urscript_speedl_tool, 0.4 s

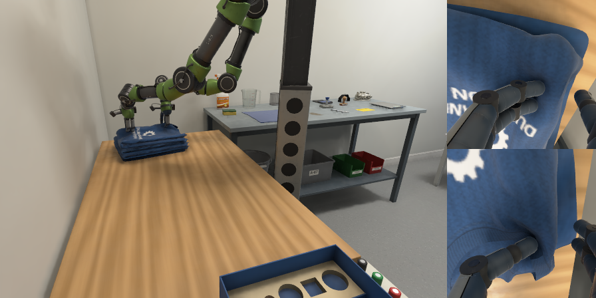R -322 389 1384, -12 98 18, -39 -21 90, 42, tips 0 8 136, 12 67 147, -12 67 147. L -489 387 1285, -7 98 16, -52 -17 84, 41, tips 0 72 145, 12 16 137, -12 12 138. Base. Camera 1284, 0 35 94, 100 0 0

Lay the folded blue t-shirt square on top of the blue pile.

speedl(in_tool([0.001, -0.002, -0.052, -0.04, 0.03, 0.01]), a=5) # right
rq_move(171) # right
set_thumb([0.000, 0.000, 0.000]) # right
set_index([0.000, 0.000, 0.000]) # right
set_middle([0.000, 0.000, 0.000]) # right
speedl(in_tool([0.001, -0.007, -0.050, 0.00, 0.00, 0.00]), a=5) # left
rq_move(173) # left
set_thumb([0.000, 0.000, 0.000]) # left
set_index([0.000, 0.000, 0.000]) # left
set_middle([0.000, 0.000, 0.000]) # left
set_base([0.000, 0.000, 0.000])
